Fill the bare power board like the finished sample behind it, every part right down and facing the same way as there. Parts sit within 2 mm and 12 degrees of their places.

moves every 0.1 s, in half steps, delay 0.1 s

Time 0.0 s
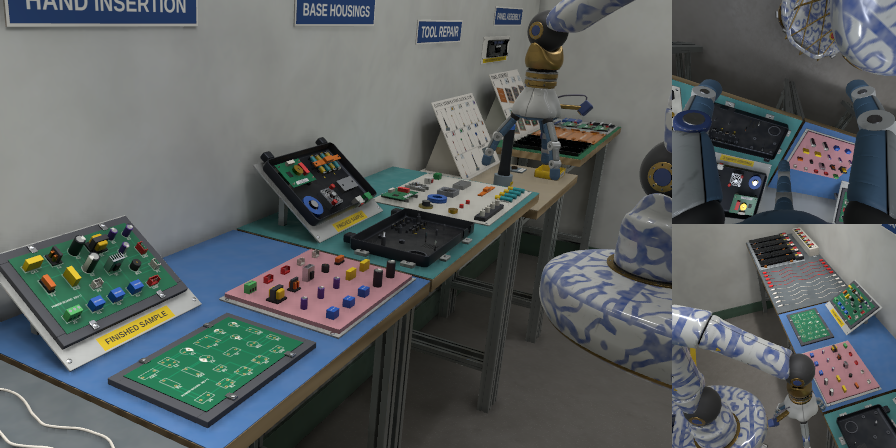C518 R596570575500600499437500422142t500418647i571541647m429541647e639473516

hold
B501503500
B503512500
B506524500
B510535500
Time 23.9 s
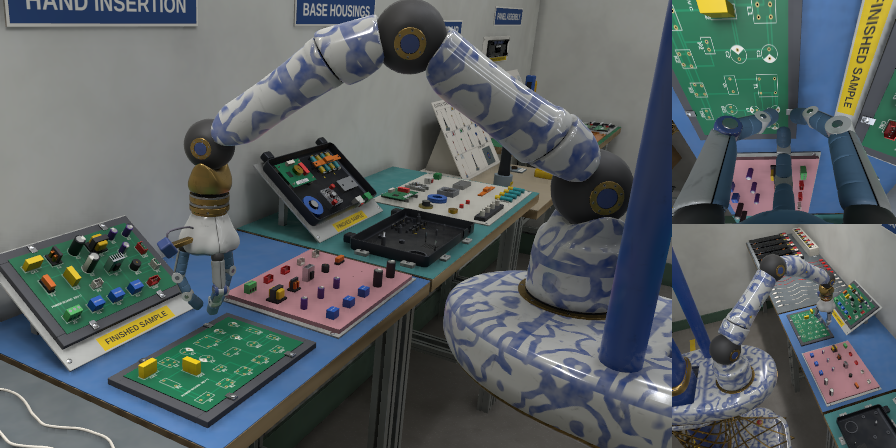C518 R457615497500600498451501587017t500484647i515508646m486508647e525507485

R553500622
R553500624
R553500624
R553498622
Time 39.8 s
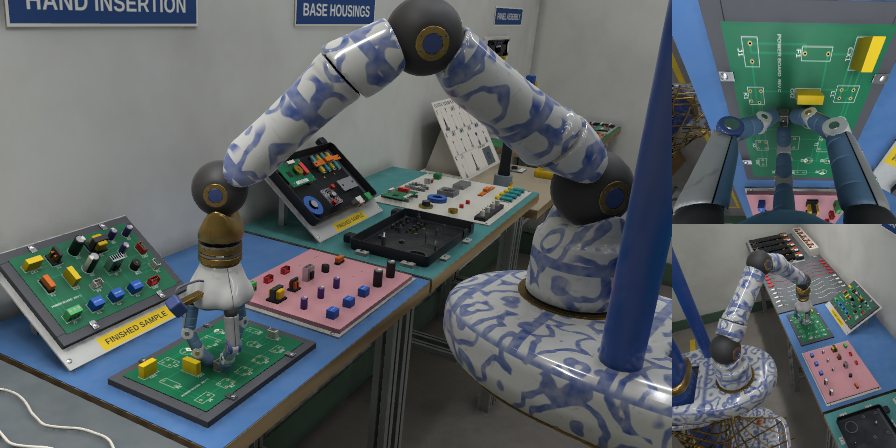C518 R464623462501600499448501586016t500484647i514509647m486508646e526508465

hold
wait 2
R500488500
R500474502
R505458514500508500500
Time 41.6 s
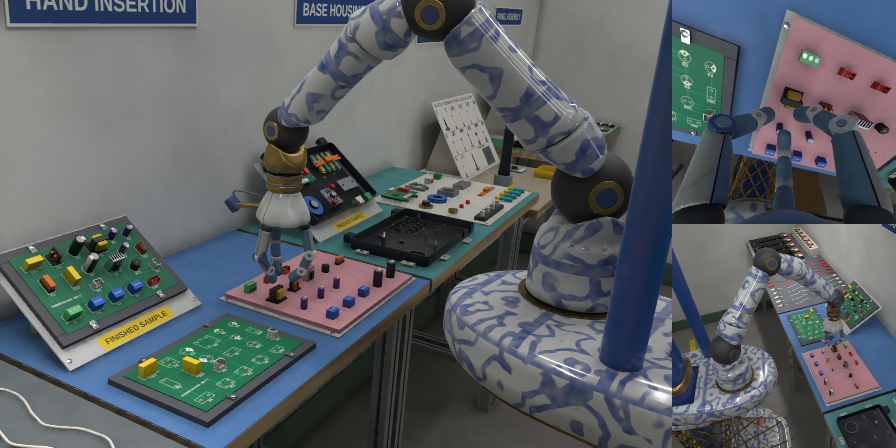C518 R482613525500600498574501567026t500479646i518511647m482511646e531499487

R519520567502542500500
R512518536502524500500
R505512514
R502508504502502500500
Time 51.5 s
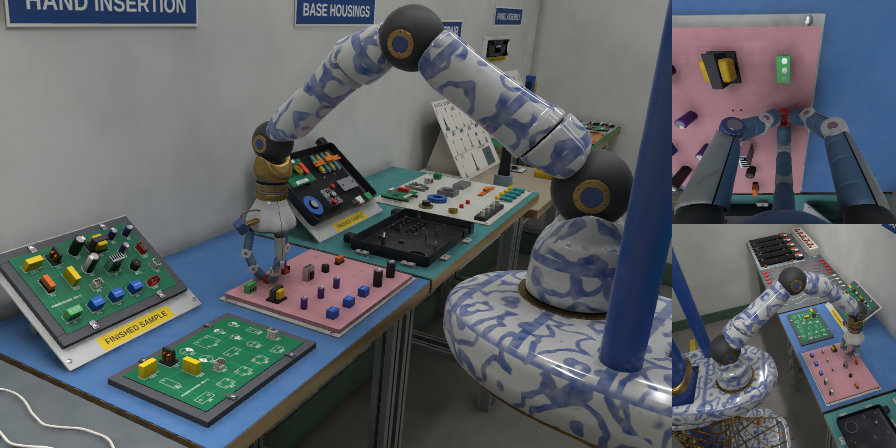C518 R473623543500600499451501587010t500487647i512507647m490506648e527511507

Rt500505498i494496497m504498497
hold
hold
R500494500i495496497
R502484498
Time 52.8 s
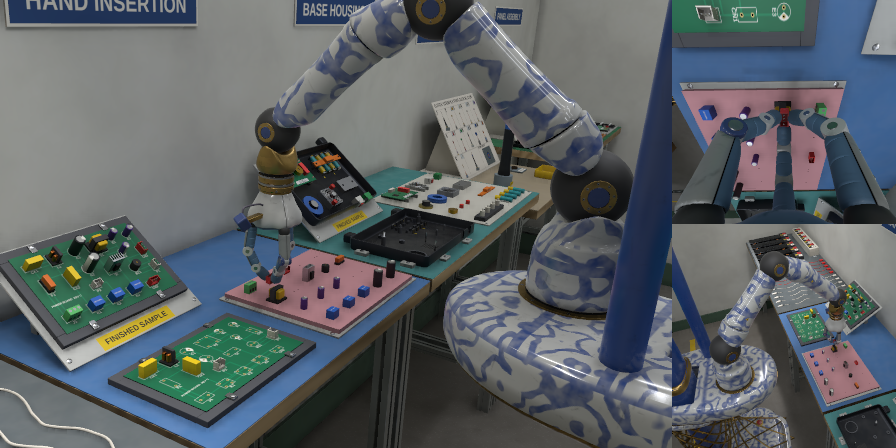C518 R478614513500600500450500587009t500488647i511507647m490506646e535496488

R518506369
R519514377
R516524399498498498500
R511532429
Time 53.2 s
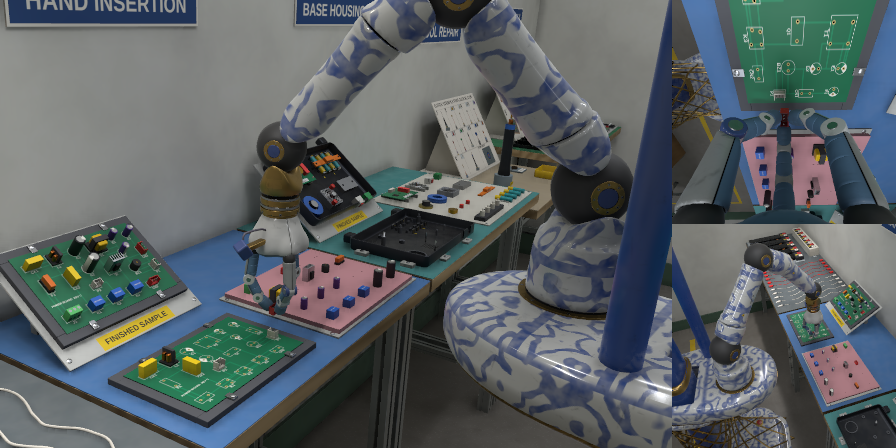C518 R482615486500600500450500587009t500488647i511507647m490506646e537494476

R506528462
R501518484
R500508496
R500504500t500504498i496495498m503499499
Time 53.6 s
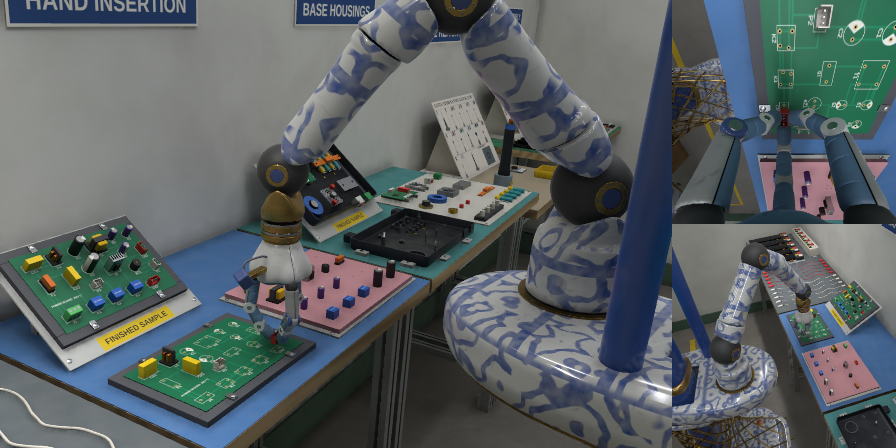C518 R483621479501600499450501586009t500488647i511507647m490506646e535496474

hold
hold
hold
hold
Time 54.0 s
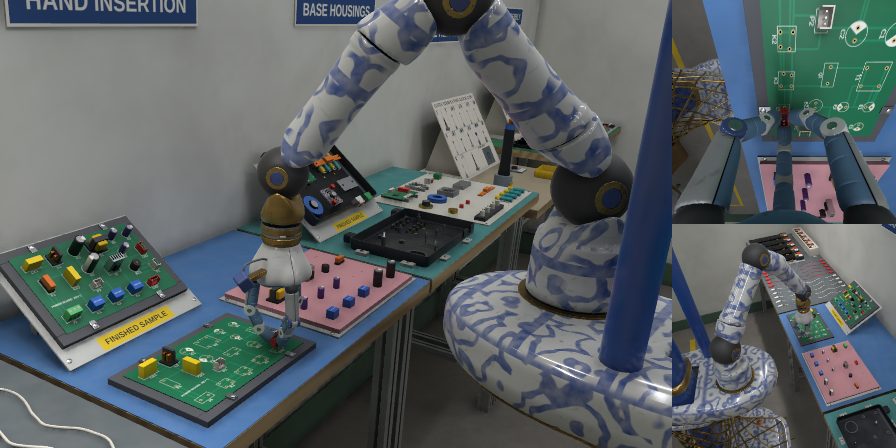C518 R483621479501600499450501586009t500488647i512507647m490506647e535496474

hold
R500502500500502500500
R500504500
R500508500500502500500
R502508502
R502506500
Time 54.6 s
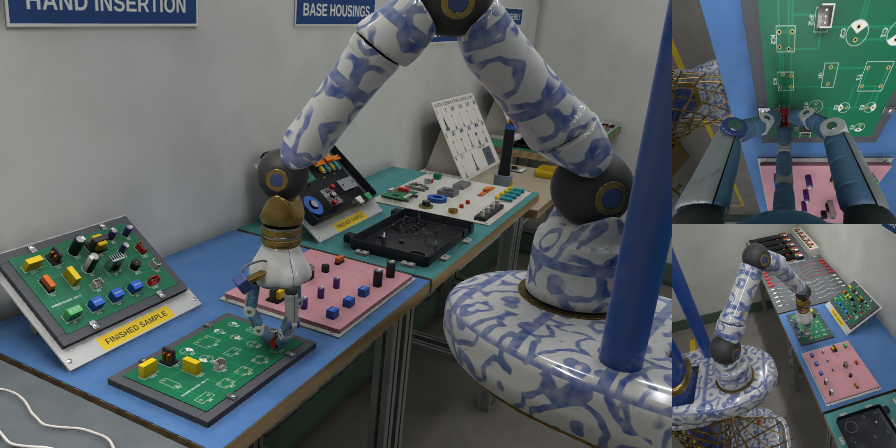C518 R483622479501600499451501587009t500488647i512507647m490506647e534497474

R500502500
hold
hold
R500502500
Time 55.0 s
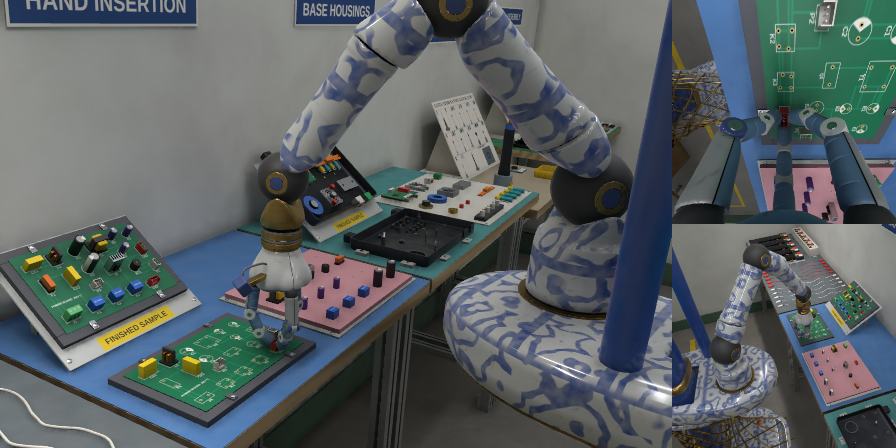C518 R483623479501600499451501587009t500488647i512507647m490506647e534497474

R500504500t500503498i496497497m501499499
Rt500501499i499499499m500500499
Rt500499500i501500500m499500500
Rt500499500i501501500m499501500
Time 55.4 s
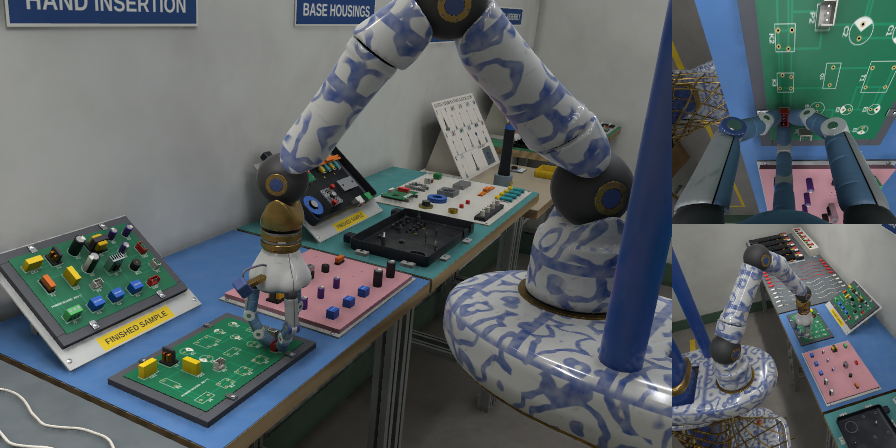C518 R483623479501600499451501587010t500487647i512507647m489507646e534497474

Rt500498500i502501500m498501500
Rt500497500i503501500m498502500
Rt500497500i503501500m498502500
Ri501501500m498501500
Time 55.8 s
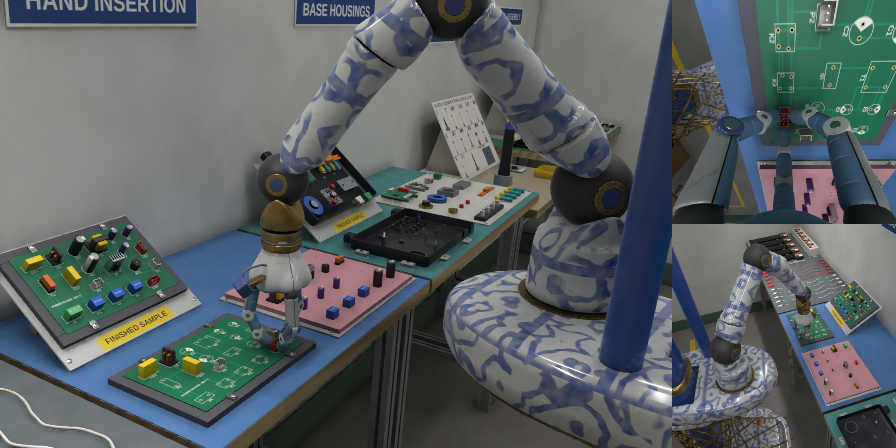C518 R483623479501600499451501587017t500484647i515509647m487508646e534497474

Ri500500499
Ri499500500
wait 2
R500488500
R500474502
R499462514
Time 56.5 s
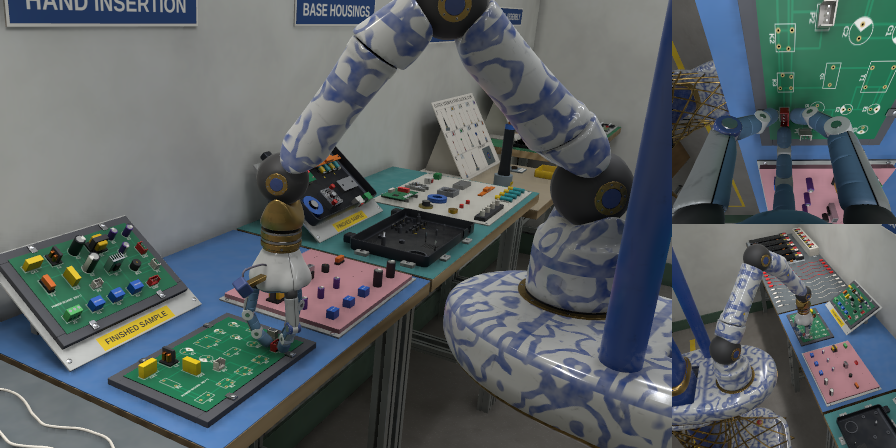C518 R483622479501600499451501587017t500483647i514509647m486508646e535496474

R497458530
R499470560
R498490588
R497500612
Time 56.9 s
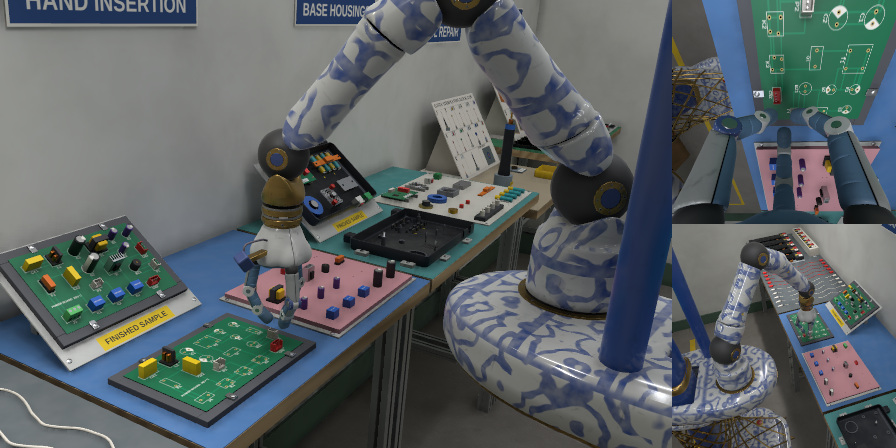C518 R483615488501600499451501587017t500483647i514509647m486508646e537493480

R495500626
R498500632502498500500
R498500634
R498500634
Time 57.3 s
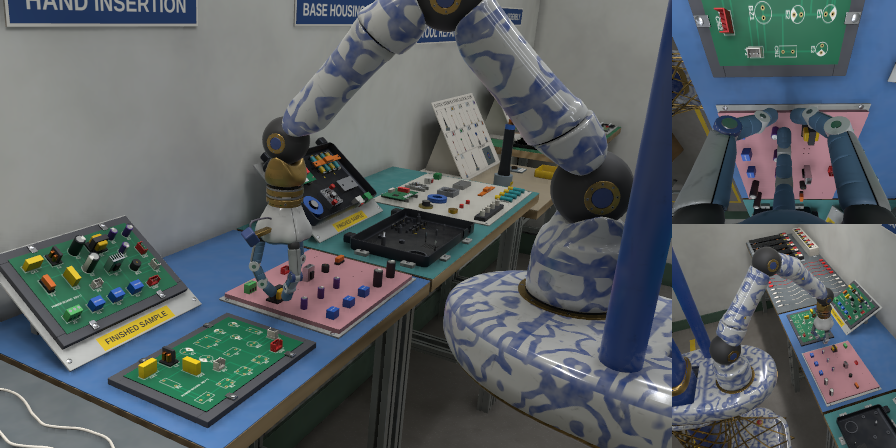C518 R481615514501600499450501587017t500483647i514509647m486508646e535497493

R498500632
R498504628
R497506618
R496514596
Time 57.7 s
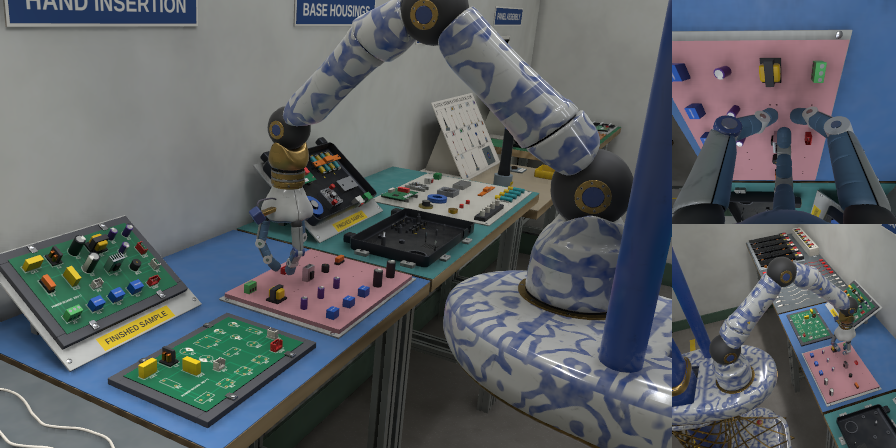C518 R480616542501600499450501587017t500483647i514509647m486508646e532504508

R497520568
R498518536
R499512516
R498506504
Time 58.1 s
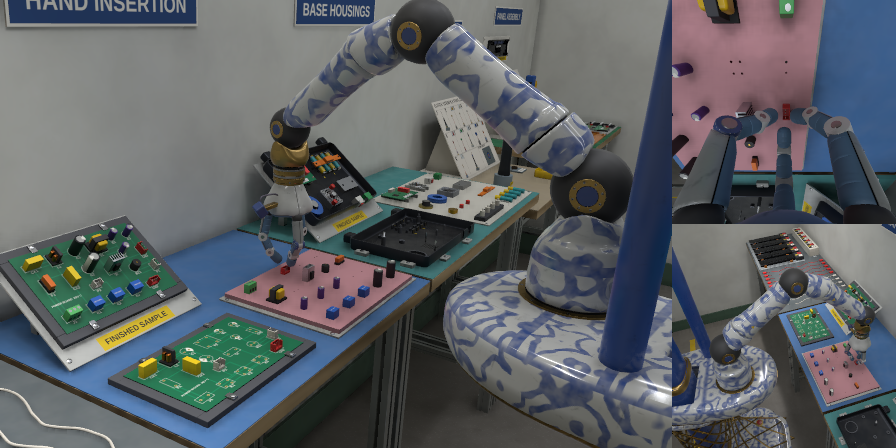C518 R480619554501600499450501587017t500483647i514509647m486508646e531509514

hold
hold
hold
R502510500
R502518500t500504500i497498500m502499501
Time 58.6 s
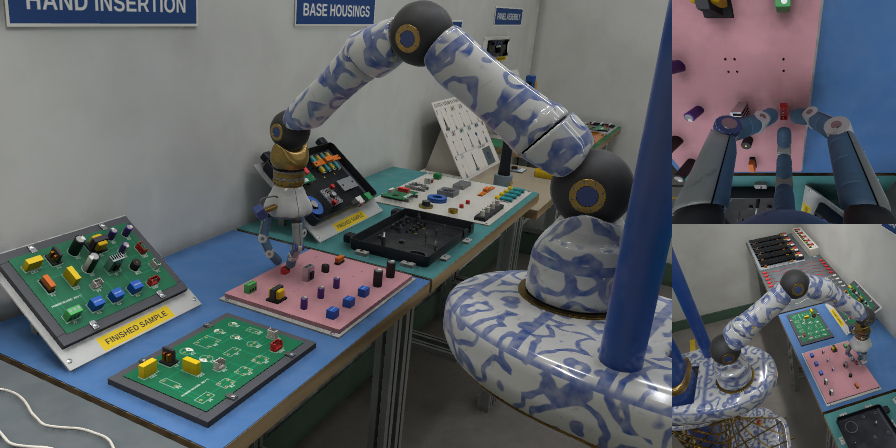C518 R479620555500600499450501587017t500483647i514509647m486508646e531510514

R500518500t500506500i495497500m504498501
R500512500t500506500i495497500m504497500
R500506500t500501499i499499499m506496499
Rt500502499i497497498m503498499
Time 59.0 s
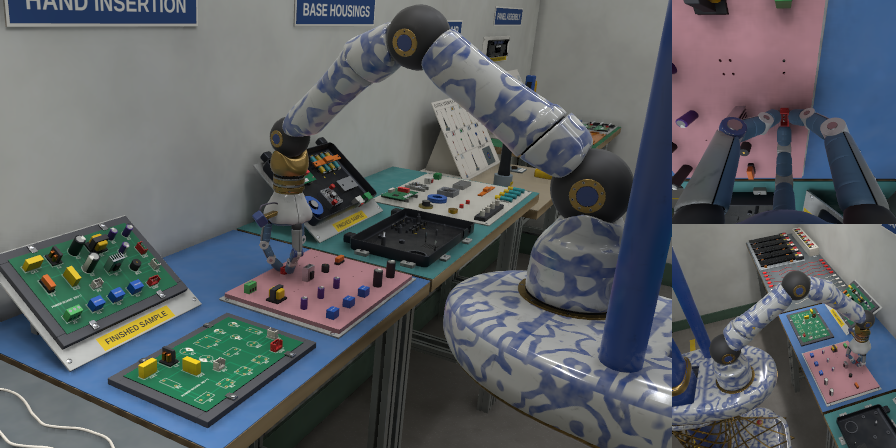C518 R480623555500600499450501587010t500488647i511508648m489507647e530511514

Rt500505497i494495496m505497497
Rm503498498
Rt500505498i494496497
hold
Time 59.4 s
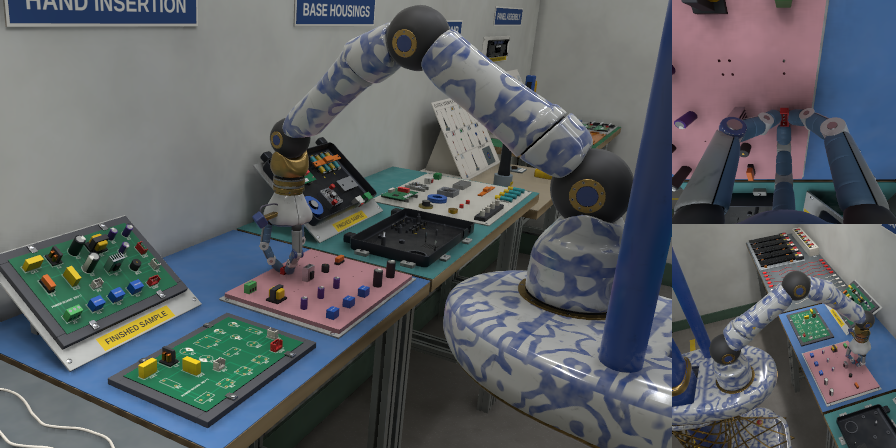C518 R480623555500600499450501587009t500488647i511507647m490506647e530511514

hold
R500494500
R500484500500498500500
R500470490500492500500
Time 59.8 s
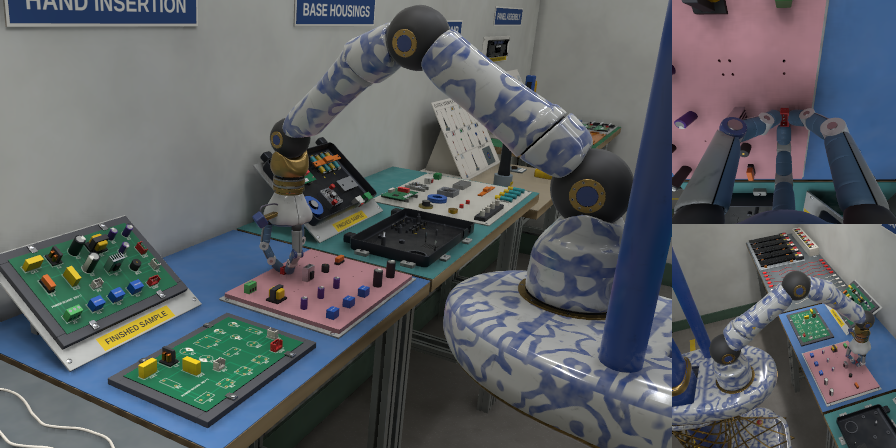C518 R480623555500600499450501587009t500488647i511507647m490506647e530510514

R497460476500482500500
R494462450500464500500
R489470428500448500500
R484482409498434500500
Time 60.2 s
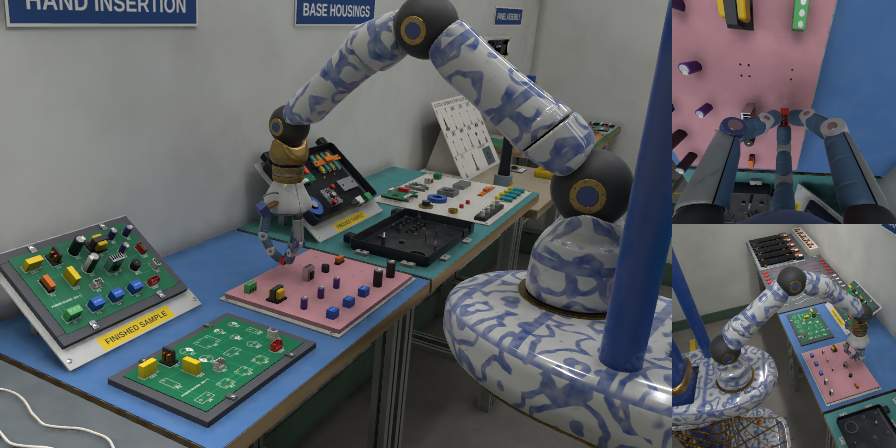C518 R479615547500600500434500575009t500488647i511507647m490506647e533503509

R484494397498426500500
R483498391500420500500i495495497m504499498
R483500391500420500500
R483500391500420498500
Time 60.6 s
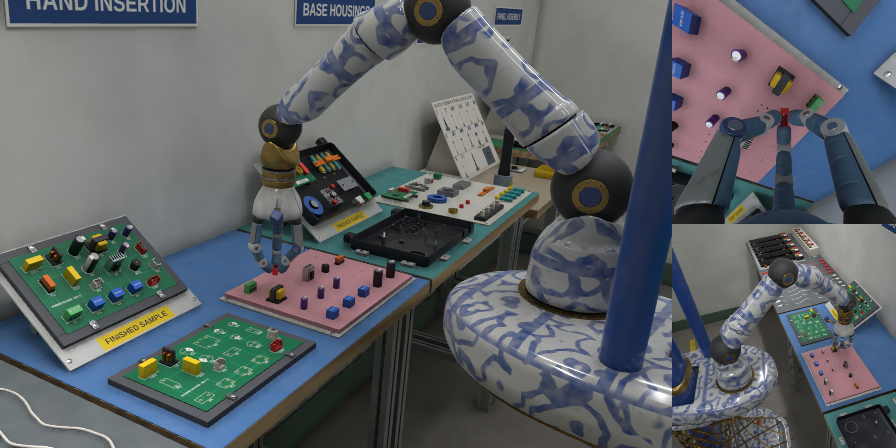C518 R475614526500600500405500530009t500488647i511507647m490506647e535499502

R481500393498422498500
R482504397498424500500e493500468
R486514405500430500500
R489526420500442500500
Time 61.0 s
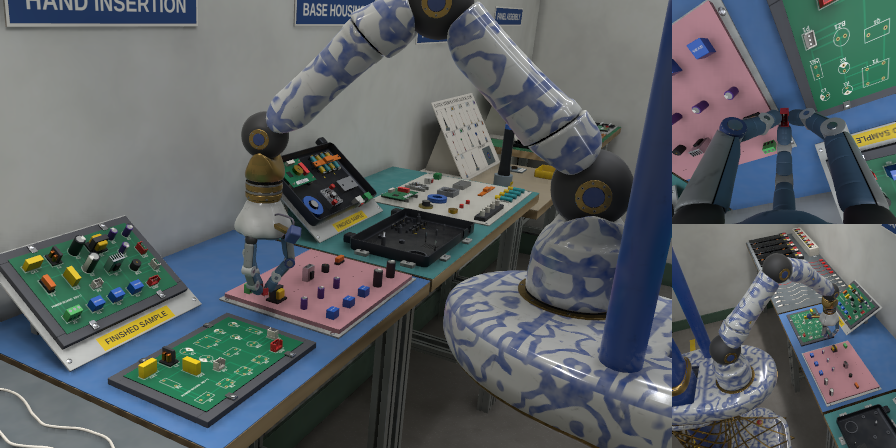C518 R472614503500600499403500474009t500488647i511507647m490506647e533499495

R492532442498458500500
R495528470498478500500
R499518488500490500500
R502510498
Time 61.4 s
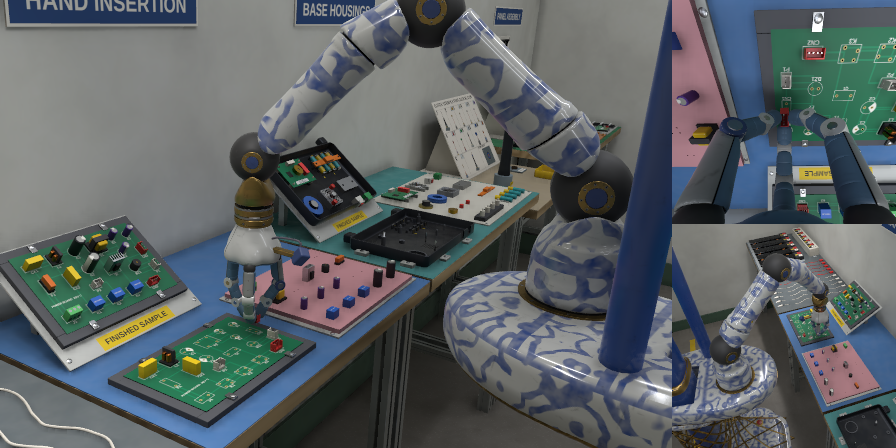C518 R471620493500600499414500450009t500488647i511507647m490506647e530502494

hold
R500500500
hold
hold
Rm502498499
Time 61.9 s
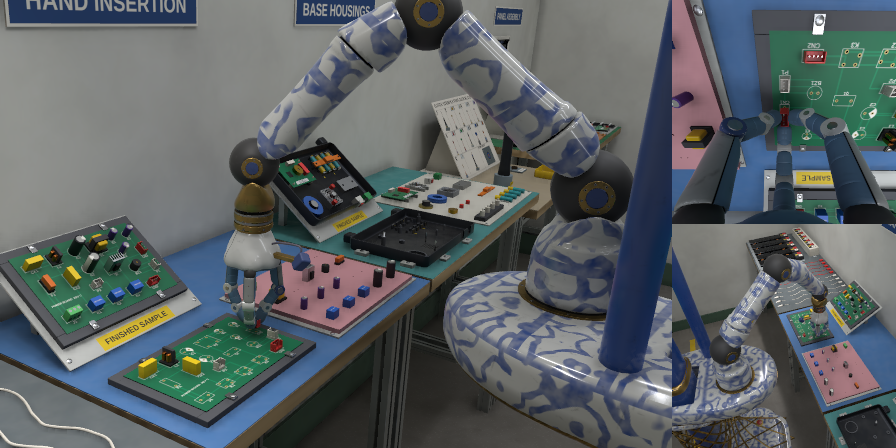C518 R471621493500600499414500449009t500488647i511507647m490506647e530502494

hold
hold
R500502502500502500500
R500504502500504500500
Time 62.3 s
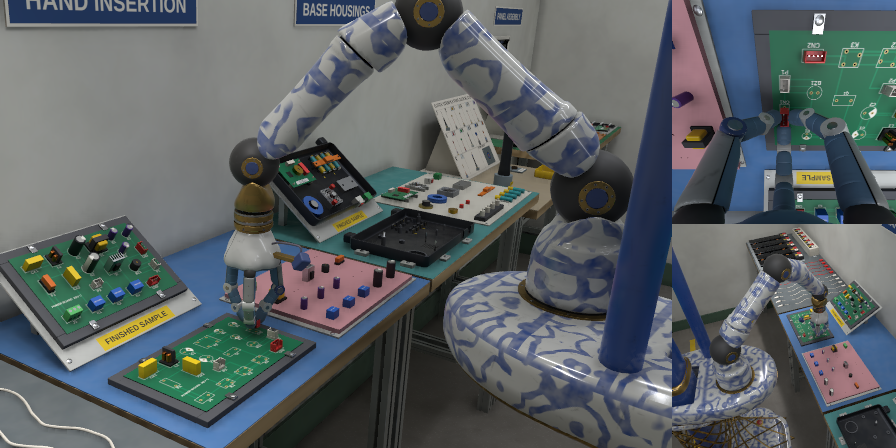C518 R471621493500600499414500449009t500488647i511507647m490506647e530502494

R500508502500504500500
R500508500
R500506500
hold
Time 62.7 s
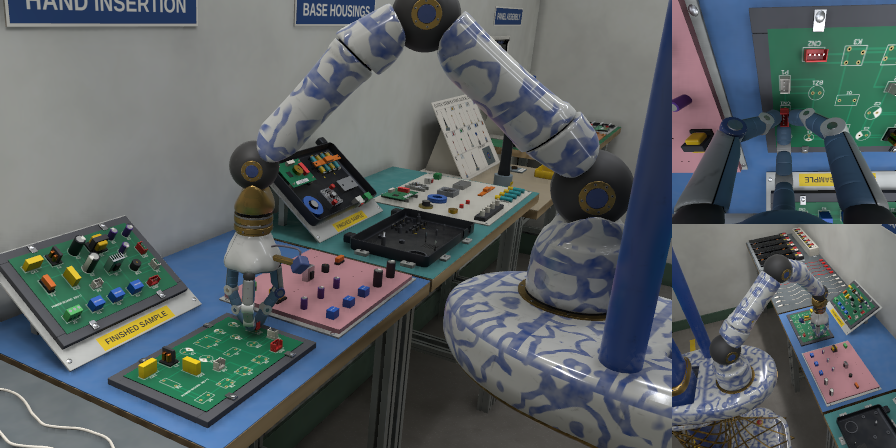C518 R471622493500600499413500451008t500488647i511507647m490506647e529503494

hold
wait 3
R500498500500498500500
R500494500500496500500
hold
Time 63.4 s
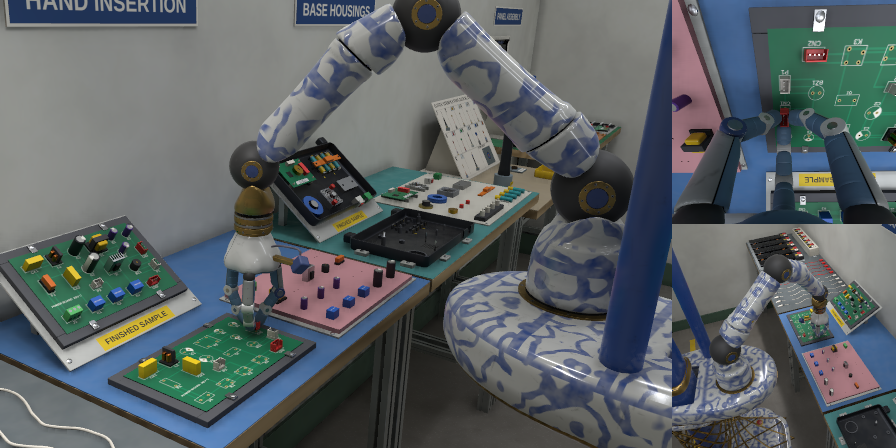C518 R471622493500600499413500450009t500488647i511507647m490506647e529503494

R500498498
R500504498
R500508500
hold
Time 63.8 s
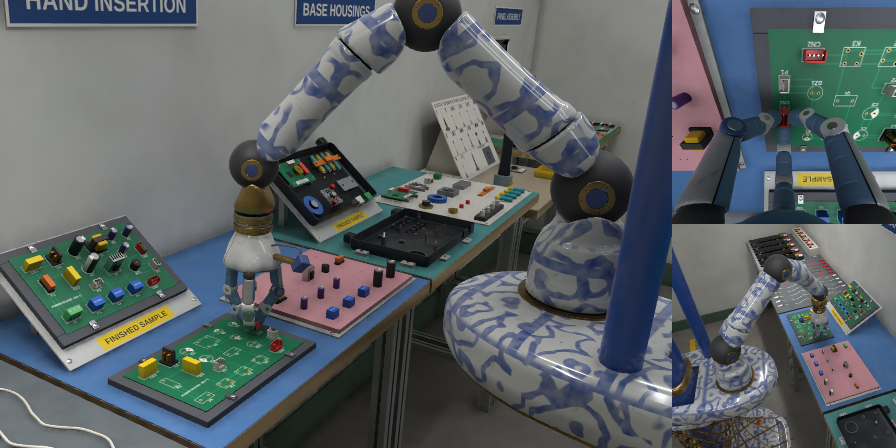C518 R471622493500600499414500450009t500488647i511507647m490506647e529503494

hold
R500500500
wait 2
R500502500
R500504500t500504499i497496499m502500499
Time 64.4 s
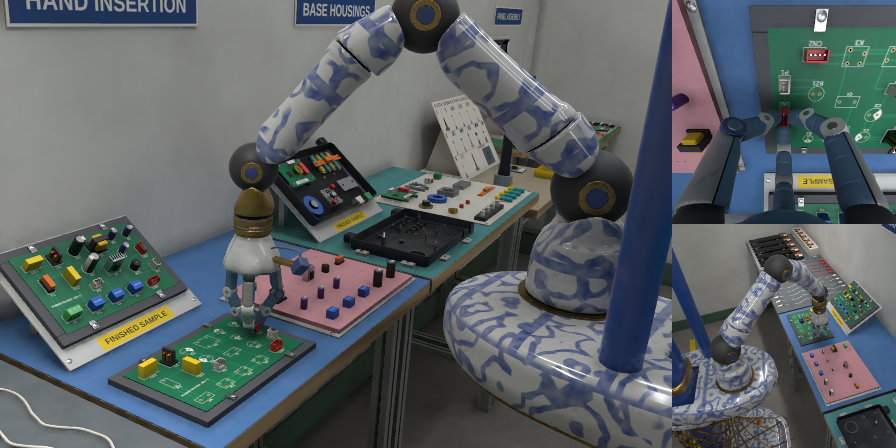C518 R471623493500600499414500450009t500488647i511507647m490506647e529503494

Rt500501500i499499500m501500500
Rt500499500i500500499m499500500
Rt500498500i501501500m498500500
Rt500498500i502501500m498501500
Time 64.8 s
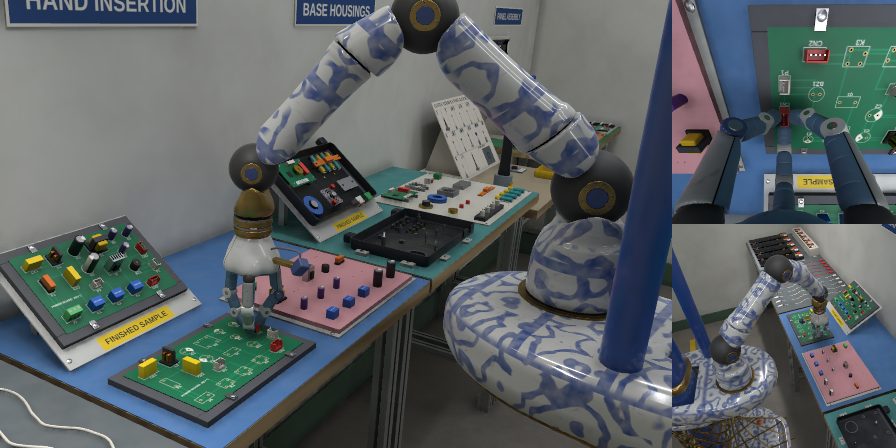C518 R471623493500600499414500450010t500487647i512508647m489506647e529503494

Rt500497500i502501500m497501500
Ri502501500m497502500
hold
hold
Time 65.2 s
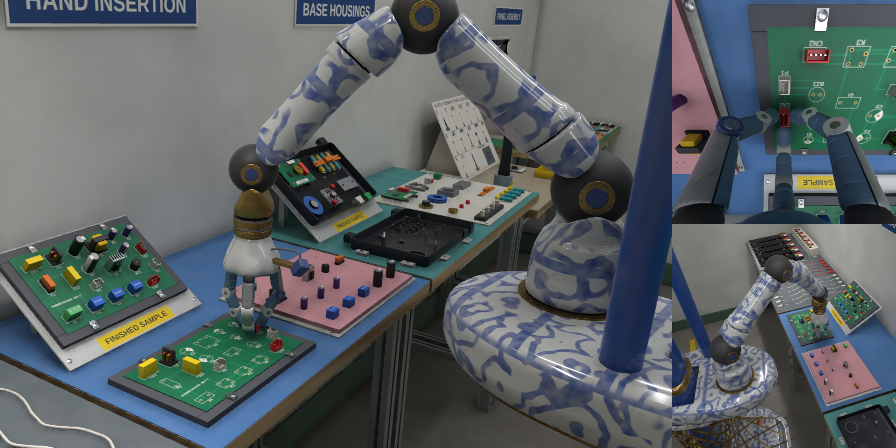C518 R471624493500600499414500450016t500484647i514509647m486508647e529503494

Ri500499500
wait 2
R500488500
R500474502
R505458512
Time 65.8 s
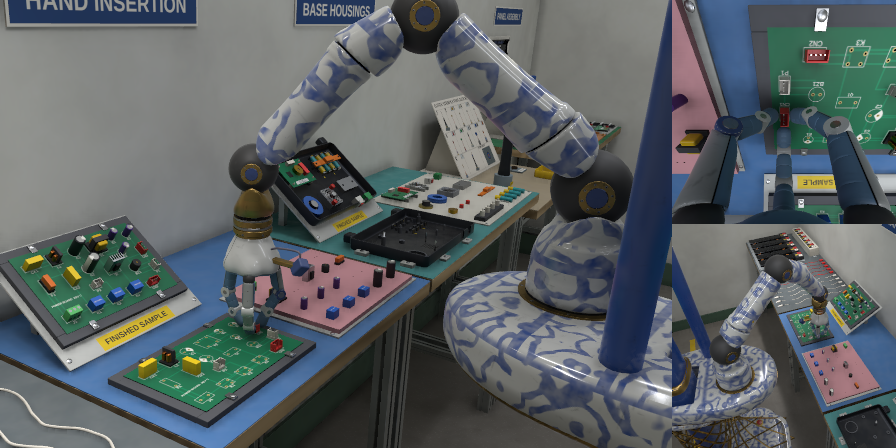C518 R471622493500600499414500450017t500484647i514508647m486508647e530502494

R511452528t500498500i501501500m499501500
R524458553
R533472577
R542486596
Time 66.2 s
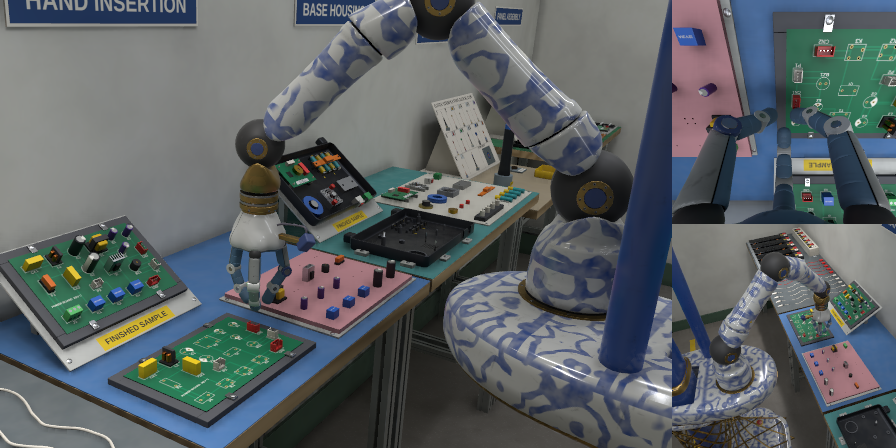C518 R474613501500600499414500450019t500482647i515509647m485509647e536497499

R547496608
R551500614
R551500614t500500499
R553500616
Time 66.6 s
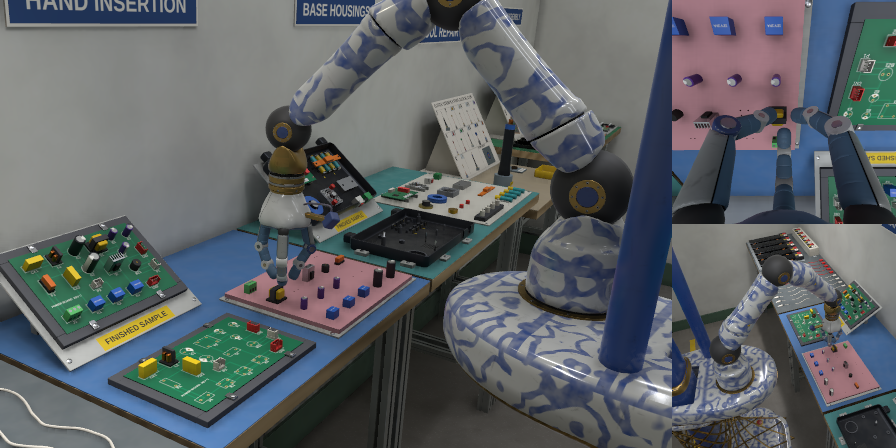C518 R484612524500600499414499450020t500482647i515509647m485509647e543495510

R551500614
R549506610
R546514602
R538524582
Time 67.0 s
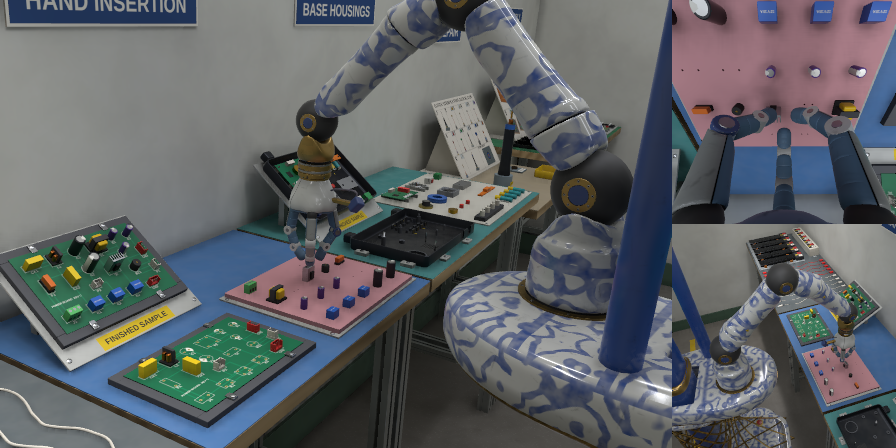C518 R494613548500600499414499450020t500482646i515509647m485509647e548497521

R527530561
R513526533
R505518514
hold
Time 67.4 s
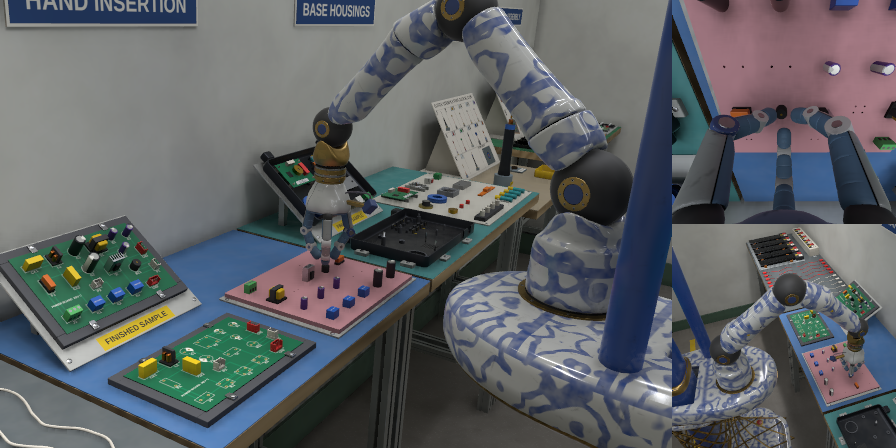C518 R498619559500600499414499450020t500482646i515509647m485509647e548501526

R500502500
hold
hold
R500508500
R500518500t500502500i497498499m503498499
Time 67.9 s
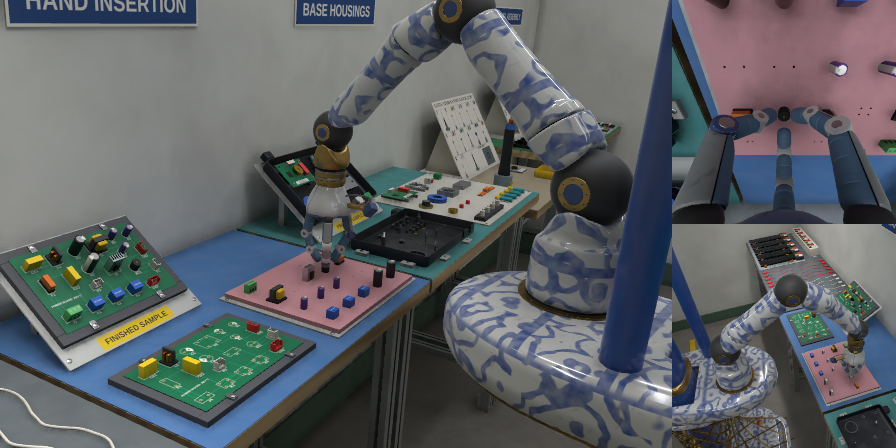C518 R498619559500600499414499450020t500482646i515509647m485509647e548501526

R500520500t500504500i495497499m505497499
R500514500m505497500
R500506500t500504500i496497500m504498500
Rt500502499i497498498m503498498
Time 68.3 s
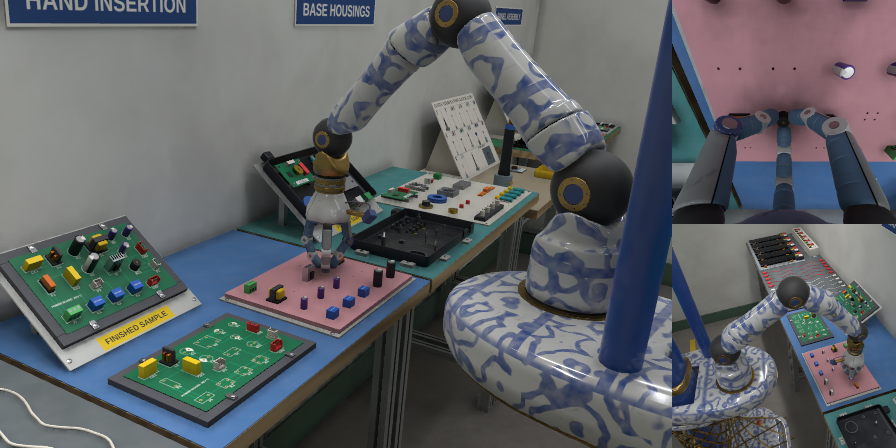C518 R498623559500600499414499450013t500484647i512507647m488507647e547503527

Rt500503498i496498497m503498497
hold
Ri497498498
Rt500502499i497498499
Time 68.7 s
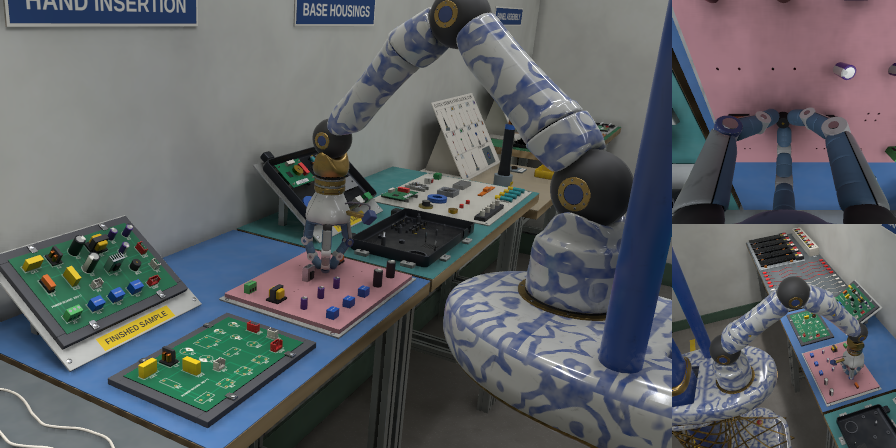C518 R498623559500600499414499450013t500485646i511507646m488507646e547503527

hold
R500494500
R500484500
R500470496
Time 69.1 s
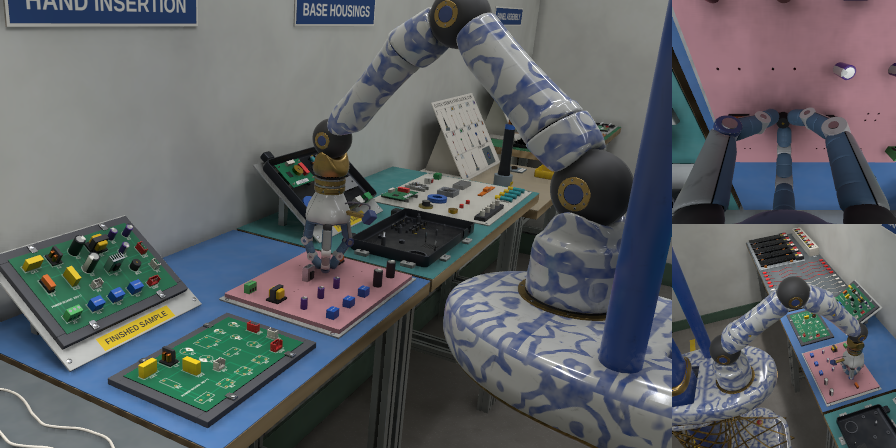C518 R498622559500600499414499450013t500485646i512507646m488507646e547502527

R498460490
R491462470
R482470447
R470482415
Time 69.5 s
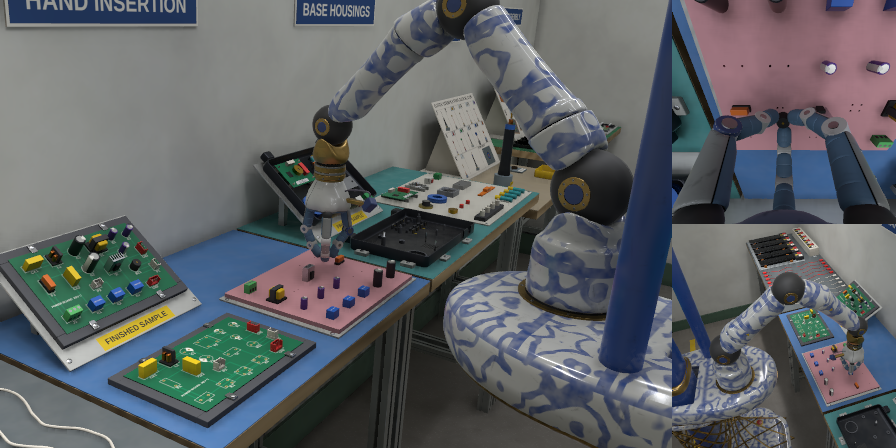C518 R497615555500600500414499450013t500485646i512507646m488507646e549497522

R461494394
R459500382
R459500378
R457498378
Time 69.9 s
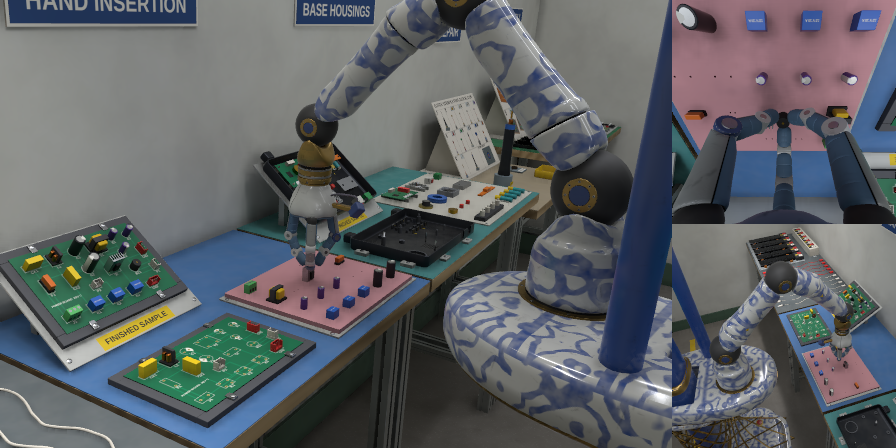C518 R490614532500600500414500450013t500485646i512507646m488507646e544494510

R457498376
R457500376
R457500378
R457506382m502497499
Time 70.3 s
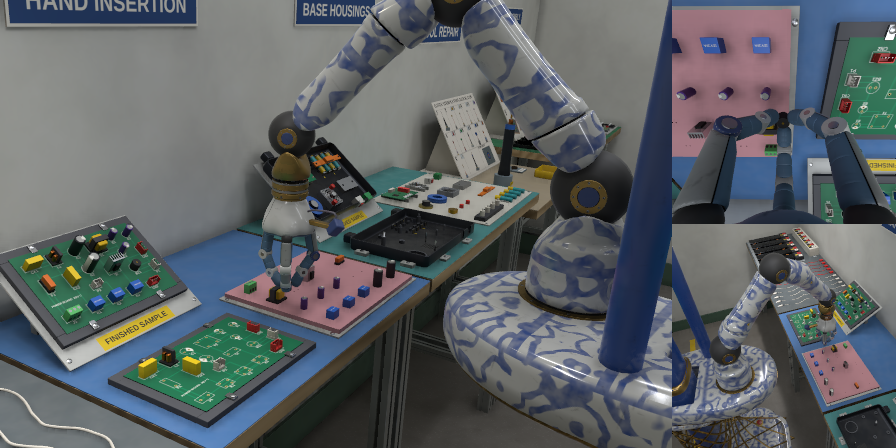C518 R481613506500600500414500450013t500485646i512507646m488507646e539495498

R461514388
R470526409
R479532437
R489528466
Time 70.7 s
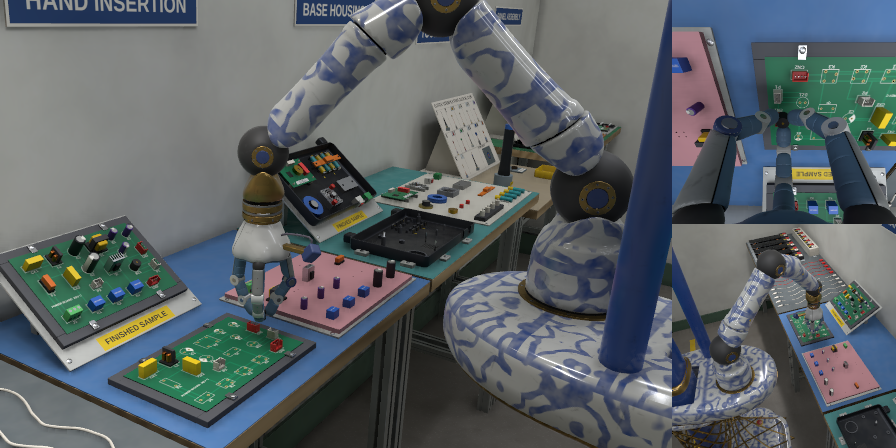C518 R474617484501600500414501450013t500484646i511507646m487507646e532499489

R495518486
R500508496
R500502500
R500500500
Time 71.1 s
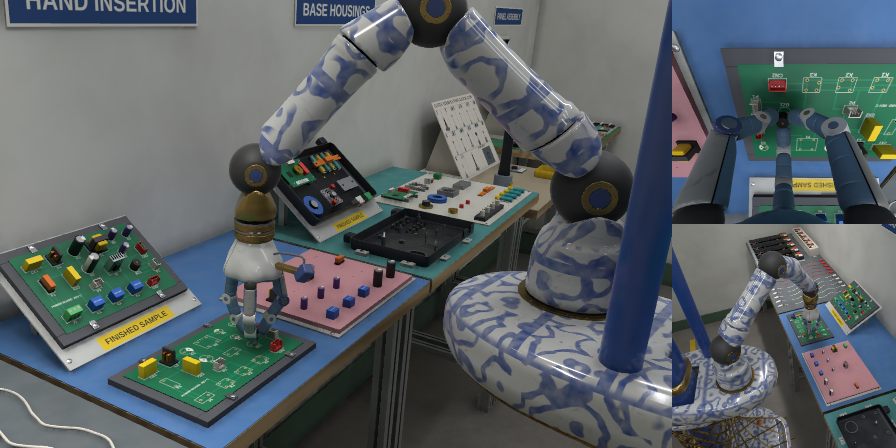C518 R473621481500600500414500450013t500484646i511507646m487507646e530501489

hold
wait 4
R500502500
R500504498
R500506498
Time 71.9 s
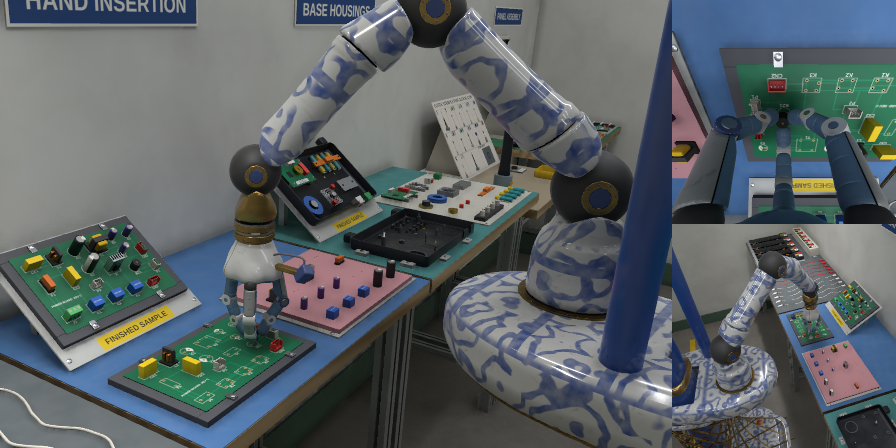C518 R473621481500600499414500450013t500484646i511507646m487507646e530501489

R500508498
hold
R500502500
hold
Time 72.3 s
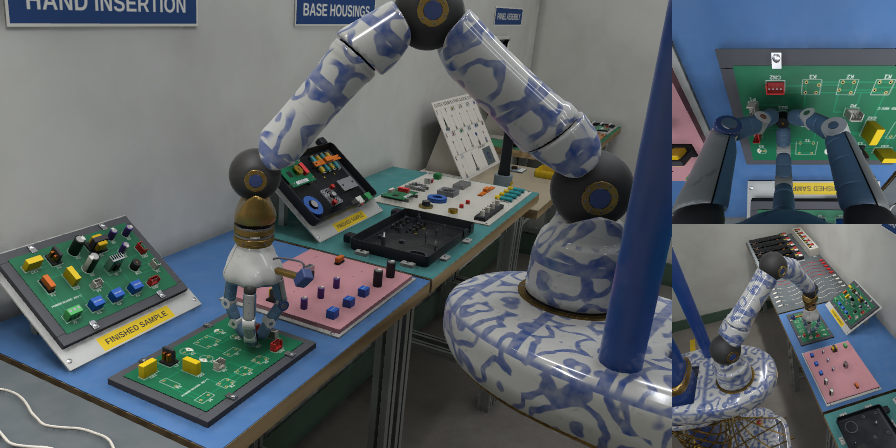C518 R473623481500600499414500450013t500484646i511507646m487507646e529502488

hold
R500502500
R500504500i498498499m503499499
Rt500501500i499499500m501500500
Rt500499500i501500500m499500500
R500500500t500498500i501501500m498500500
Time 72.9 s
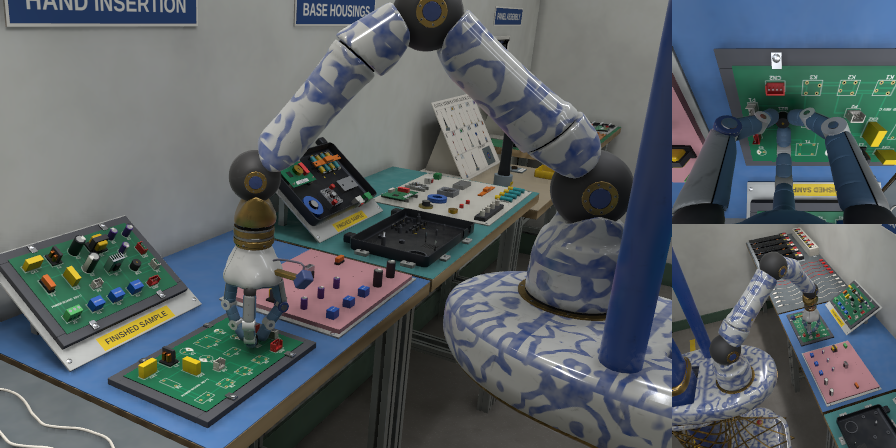C518 R473623481500600499414500450014t500484646i512507647m487507646e529502488

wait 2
Ri502501500m499501500
hold
Ri502501500
hold
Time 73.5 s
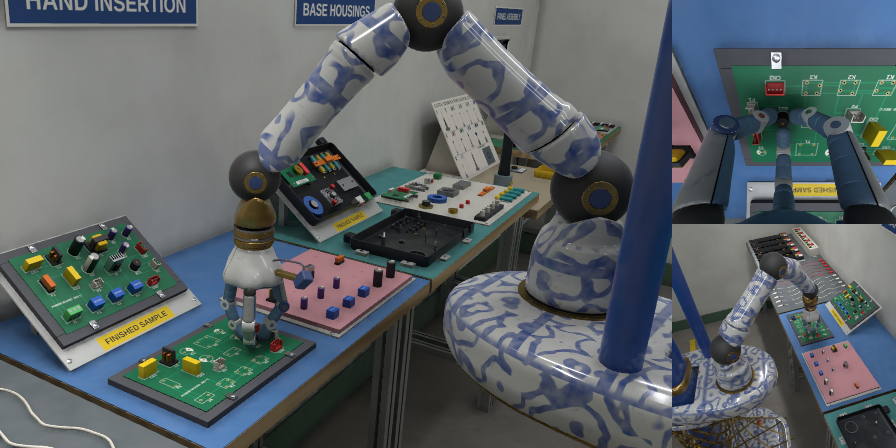C518 R473623481500600499414500450018t500482646i514508646m485508646e529502488

hold
R500488500m500501500
R500474502
R504456510500506500500
R513446521500514500500t500501500m501500500
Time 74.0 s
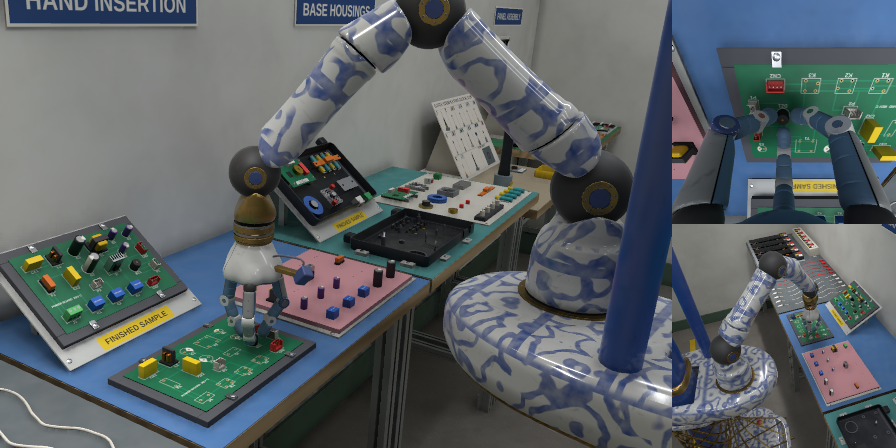C518 R473620481500600499413500450019t500482646i515509646m485509646e532499489

R524462543500528500500t500503499i496498498m504498498e532468505
R535486565500542500500t500501500i499500500m500499500
R543498580500552500500t500502500i497498499m503498499
R548500590500558500500t500501499i497498499
